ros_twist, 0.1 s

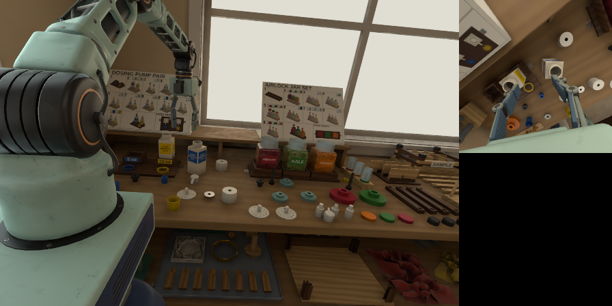R 655 -64 1063, -1 -1 -100, -34 -94 1, 80. Base. Camera -255 -218 1289, 94 -4 -35, -2 -100 8

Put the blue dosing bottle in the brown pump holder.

twist: {linear: {x: -0.054, y: -0.162, z: -0.009}, angular: {x: 0.00, y: 0.02, z: -0.58}}
gripper: {position: 0.080}
cmd_vel: {linear: {x: 0.000, y: 0.000}, angular: {z: 0.00}}
